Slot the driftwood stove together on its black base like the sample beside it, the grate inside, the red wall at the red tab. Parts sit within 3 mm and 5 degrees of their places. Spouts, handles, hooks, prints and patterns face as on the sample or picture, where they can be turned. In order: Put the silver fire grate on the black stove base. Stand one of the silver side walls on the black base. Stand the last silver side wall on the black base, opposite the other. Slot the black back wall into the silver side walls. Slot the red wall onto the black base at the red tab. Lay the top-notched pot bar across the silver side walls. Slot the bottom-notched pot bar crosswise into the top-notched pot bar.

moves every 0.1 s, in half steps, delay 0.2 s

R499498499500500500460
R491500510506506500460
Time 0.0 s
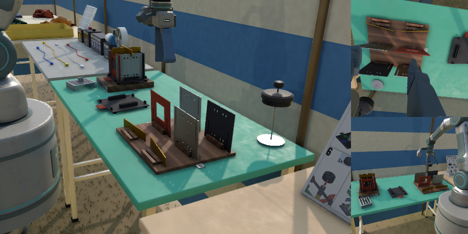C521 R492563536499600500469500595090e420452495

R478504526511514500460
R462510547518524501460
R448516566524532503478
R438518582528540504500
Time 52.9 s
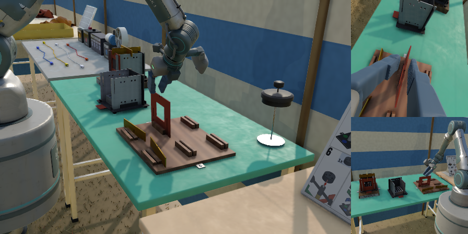C521 R491590545472578557588497547022e449468492

R496534496
R497518497
hold
R497498500
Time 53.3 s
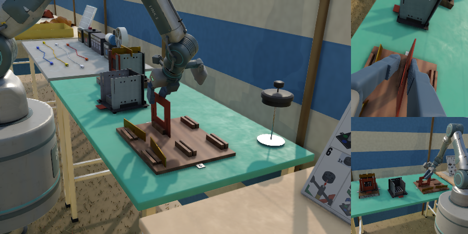C521 R491599545472578556588498547022e454472493

hold
hold
hold
R499498499500500500478
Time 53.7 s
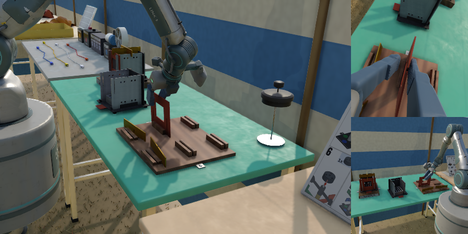C521 R490600545472578556588497547022e454473494

hold
hold
hold
R497496500
hold
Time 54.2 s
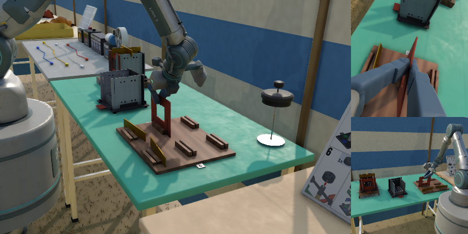C521 R491600544472578556588498547002e454473493

R497482500
R496456499
R492426503
R485402511
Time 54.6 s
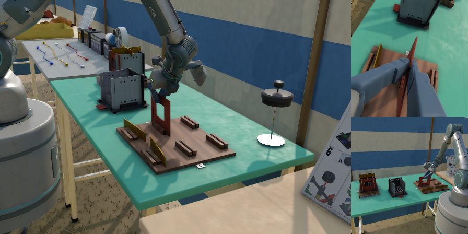C521 R490600545472578556588498547002e454472493

R471396528
R457404547500498500500
R442418563501496501500
R435432573501494501500
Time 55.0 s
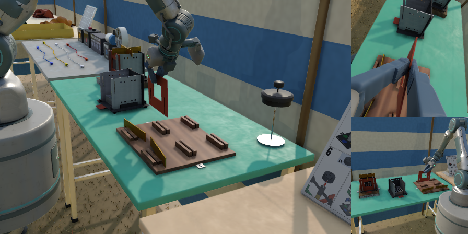C521 R487580548472578556588498547002e443463492

R428444578
R424454582500496503500
R423460584501496501500
R423466584501494501500
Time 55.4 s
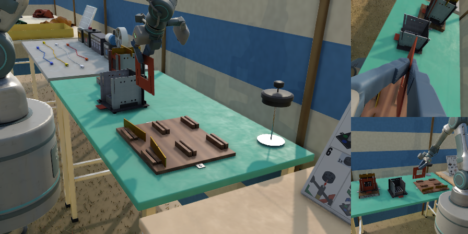C521 R473568563470578555587498550002e429456495

R420470584501494501500
R420472584500494500500
R420476587500496500500
R420480587501496501500
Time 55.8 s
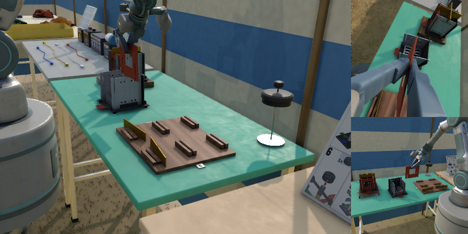C521 R460562578468578554585499553002e420453500

R423488584501496501500
R428500578501496501500
R442514560
R465528535
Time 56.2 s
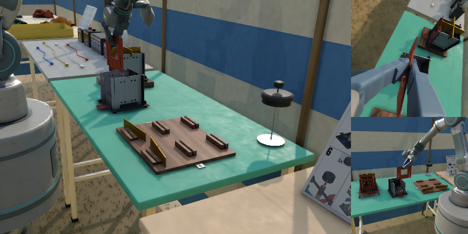C521 R442559598466578552583500556002e413452505

R485526513501500501500
R497514503
hold
hold
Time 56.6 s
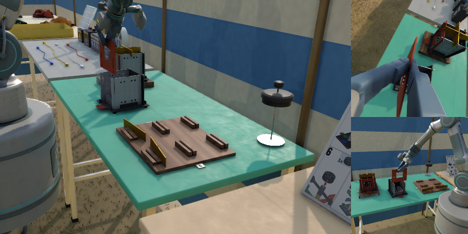C521 R435564605465578552583500556002e413454511

hold
hold
hold
R500496494
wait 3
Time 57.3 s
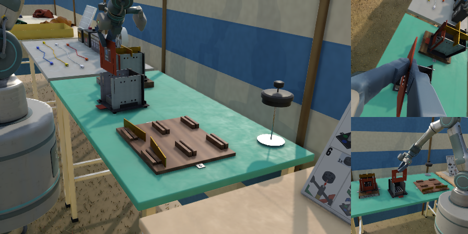C521 R435565605465578552583500556002e413455512

R498504496
R497512494499500499500
R497518494
R497522497
R498534496
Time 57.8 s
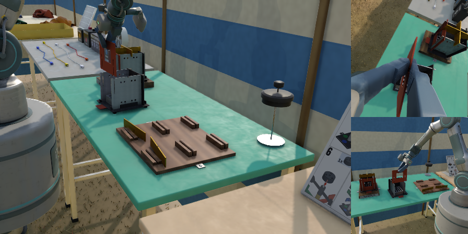C521 R435566605465578552583500556002e414455512

R498548496
R500556497
R498556496
R498542496
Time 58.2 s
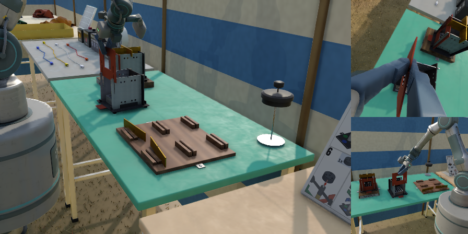C521 R435572605465578552583500556002e416457516

R498528496
R498522496
R498526496
R498538496
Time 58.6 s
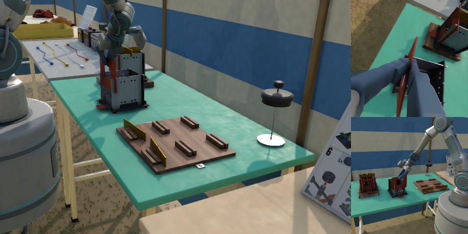C521 R435583605465578552583500556002e420461521

R498550496499500501500
R497554497
R497552497
R498538496
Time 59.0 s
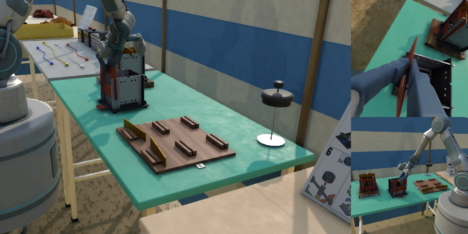C521 R435591605465578552583500556002e423465525

R498524496
R498510496
hold
hold
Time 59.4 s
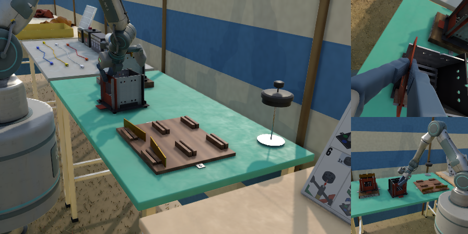C521 R435600605464578551583501556002e427470530

R497500497500500500516
hold
hold
hold
R497496497
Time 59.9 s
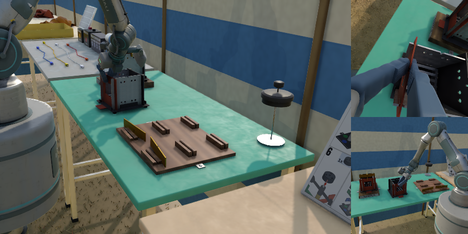C521 R435601605465578552583500556007e427470530

R500482497
R501464499
R504442501
R508434497
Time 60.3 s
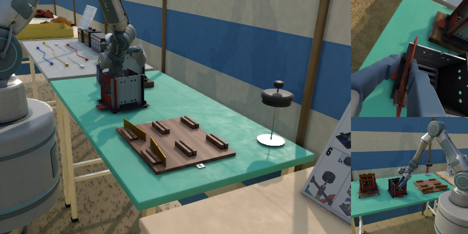C521 R435600605464578551583501556022e426470530

R523438467
R537450431500502500500
R547468405500504500500
R550484396500506500500
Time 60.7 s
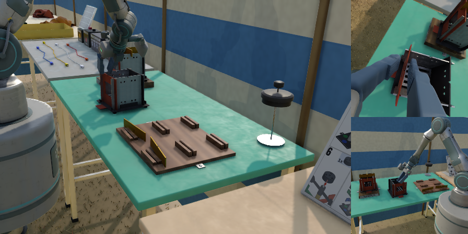C521 R437589603465578551583500556022e423464523

R549498393500506500500
R549502393500508500500
R549506393500508500500
R551508395499508499500
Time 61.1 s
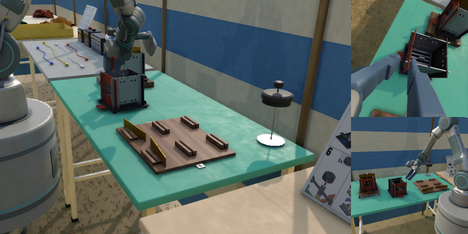C521 R448585584467578553585500553022e426459511

R552510393499506499500
R552510393499506499500
R551512392499508501500
R551514395499508501500
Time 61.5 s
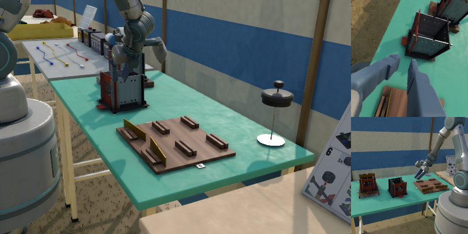C521 R458586563470578555588500548022e430458500

R551516395499508499500
R551516395499506499500
R551518395499508499500
R552522396499508501500
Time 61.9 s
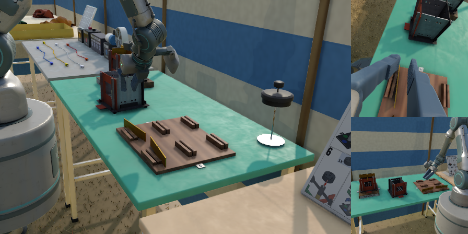C521 R469589542473577557590500543022e437459490

R551526397497508500500
R550528399499506499500
R548534400499506499500
R547540402499506499500
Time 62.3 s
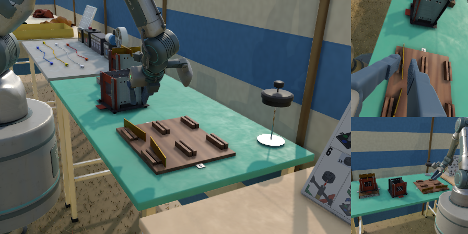C521 R480593521475577558592500538022e444462480

R542552413
R534558431499502499500
R520558458
R508548480
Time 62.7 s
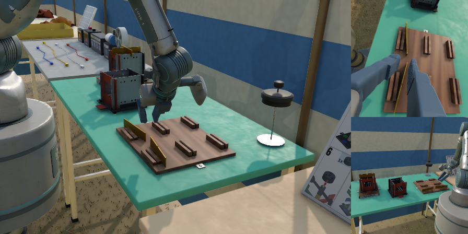C521 R489601502478577560594500535022e453470468

R500528494
hold
hold
hold
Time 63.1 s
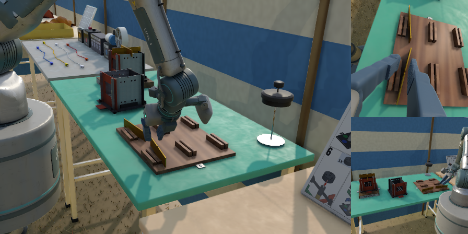C521 R492611496478577559594500535022e460477464

hold
R497498503
R497498506
hold
hold
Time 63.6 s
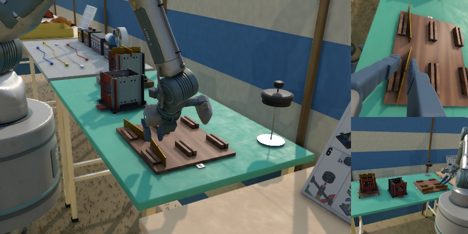C521 R492611496478578559594500535022e460477464

hold
R499510501
R499520501
R499530501
R497530500500500500500
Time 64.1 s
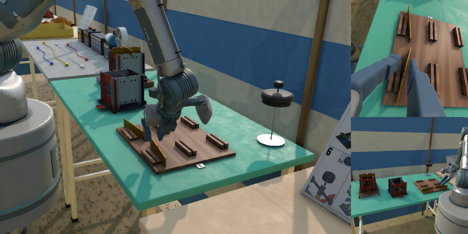C521 R492612496479578559594500535022e461478465

R494530500
R494522500
R496512502
hold
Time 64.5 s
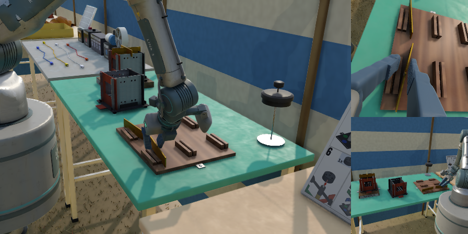C521 R492617496478578559594500535022e465482464

hold
hold
R497498500500500500478
hold
hold
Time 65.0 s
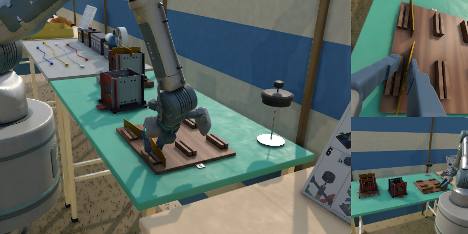C521 R492620496478578559594500535022e466483464

hold
hold
hold
R499478501
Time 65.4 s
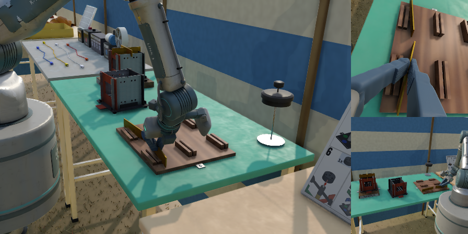C521 R492620496478578559594500535002e466484464

R499444501
R492416514
R483406539
R474414566500498500500
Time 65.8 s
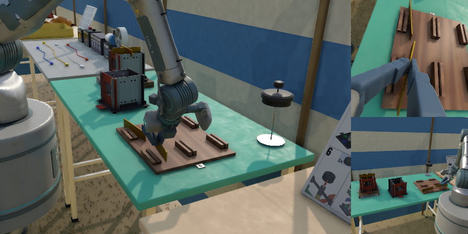C521 R492613496478578559594500534002e463480464

R467428586500496500500
R460444599501494501500
R459454606501492501500
R461460608503492500500
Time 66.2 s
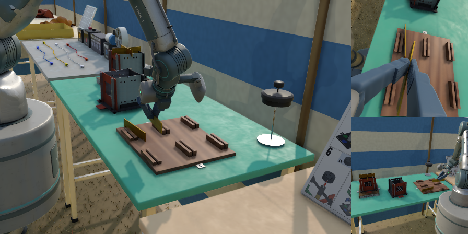C521 R487598510478578558593500536002e451468472

R459466609503494500500
R456468609503494500500
R456472609501492501500
R458472611500492500500
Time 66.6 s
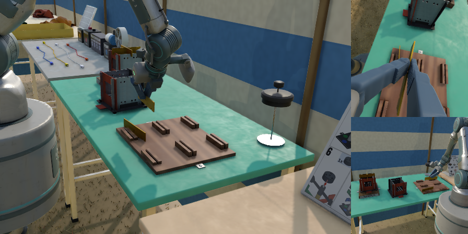C521 R479590532475578557591500541002e443462484

R458476611501492499500
R458476611503494500500
R458478611503494500500
R459478612501494501500
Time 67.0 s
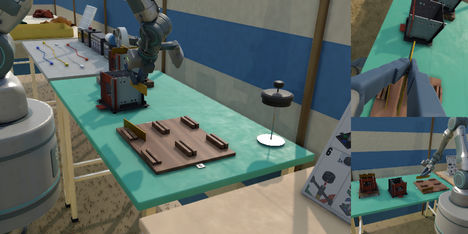C521 R471586551472578555589500545002e436459495

R459480612503492500500
R458482611503492500500
R458484611503492500500
R458484611501494501500
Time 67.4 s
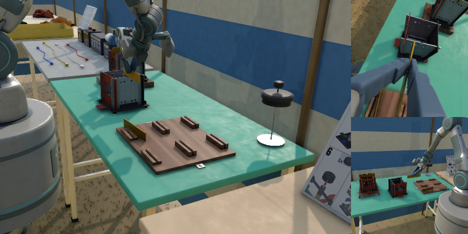C521 R462582576468578554586500550002e431459505

R459488612503494500500
R461494608503494500500
R463502602503494500500
R469514581
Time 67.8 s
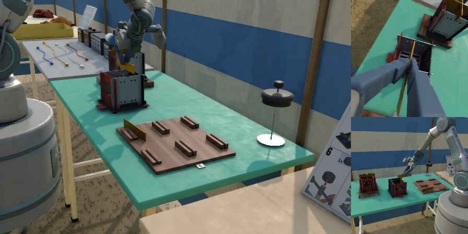C521 R453580599466578552584500555002e427462515

R482526552
R492526523
R497514506
R499502499
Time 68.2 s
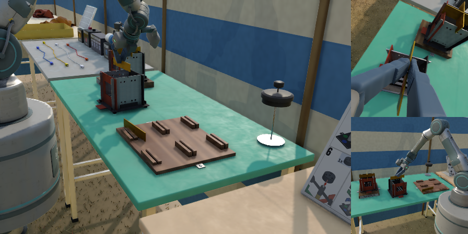C521 R448583614464578552583500556002e427467525

hold
hold
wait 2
R500496494
hold
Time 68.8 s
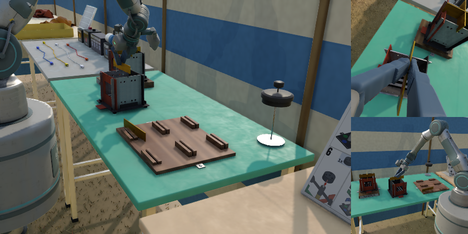C521 R448585614464577552583500556002e427468527

R500496494
hold
hold
hold
R498504496500500497500
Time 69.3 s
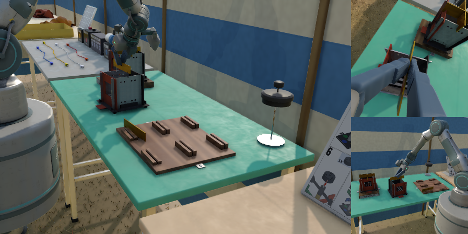C521 R448585614464577552583500556002e427468527

R498510496501502496500
R498516496
R498516496
R498516496
R500514497
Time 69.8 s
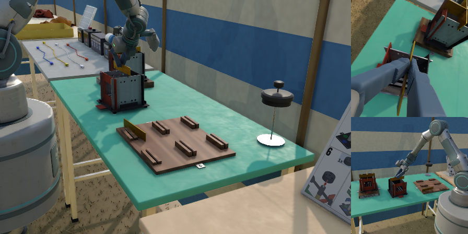C521 R448587614466578553583498556002e427468527

R500512497
R499510499
R497506497
hold
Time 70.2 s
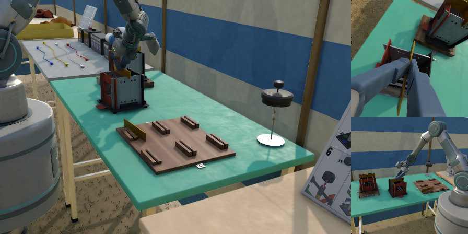C521 R448591613466578553583498556002e429470528

hold
R498500496500500500516
hold
hold
hold
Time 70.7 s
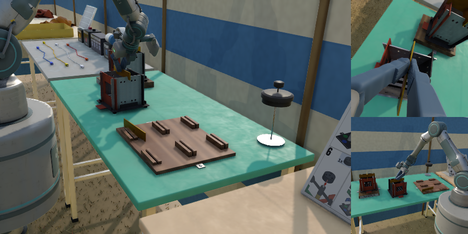C521 R448591614466578553583498555002e429471529

hold
hold
R500480500
R506456503
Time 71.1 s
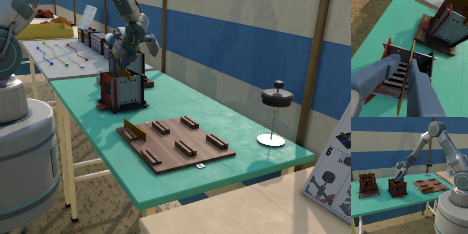C521 R448592613466578553583498555022e429471529

R511434491
R513426466
R514442434
R518472410499498499500
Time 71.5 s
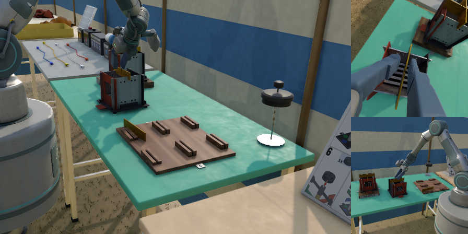C521 R449585614466578553583498555022e427468526

R521504397
R523522396499498501500
R521530394
R520536396
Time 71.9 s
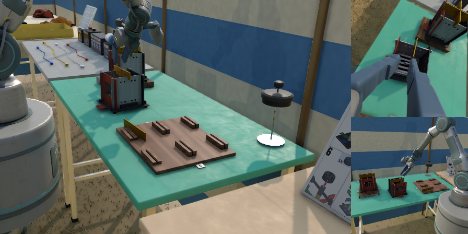C521 R453578598467578553583498556022e426461515

R520540396497498500500
R521542397
R521544400
R520546402497500500500
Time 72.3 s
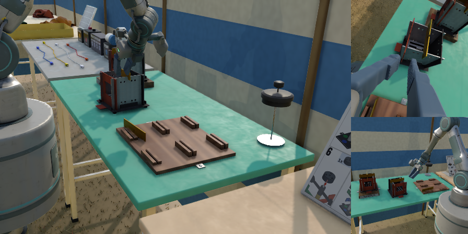C521 R457585577466578553583498556022e431461508

R520550402
R519552403497498500500
R518556410497498500500
R514558423
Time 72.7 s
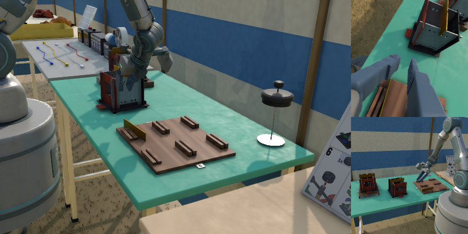C521 R462595558465578552582499557022e439463502

R510556444
R504548469
R501534487
R498516496
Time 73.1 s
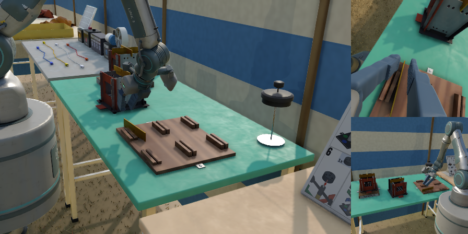C521 R465606542465578551582500557022e450469496

hold
hold
hold
hold
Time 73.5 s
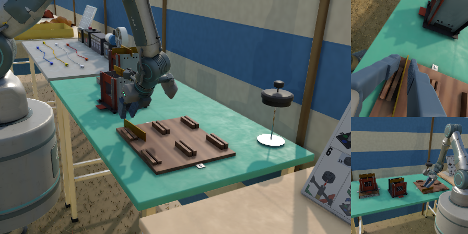C521 R466611541465579551582500557022e453472496

hold
R499498501
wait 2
R497498500
hold
R496500499
R496508499
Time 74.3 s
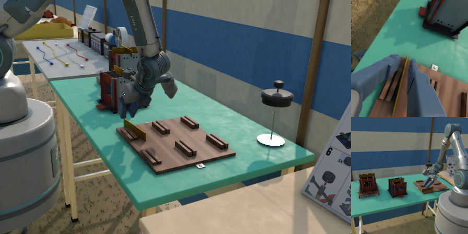C521 R466611541465579551582500557022e453472497

R494520497
R497528497
R497532497
R497528497
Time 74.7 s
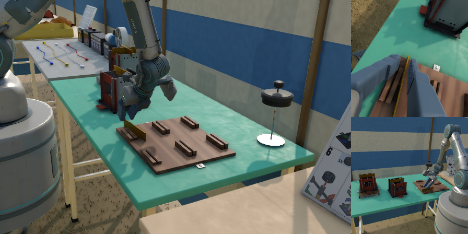C521 R465614541465579551582500557022e454474497

R497522497
R497512497
hold
hold
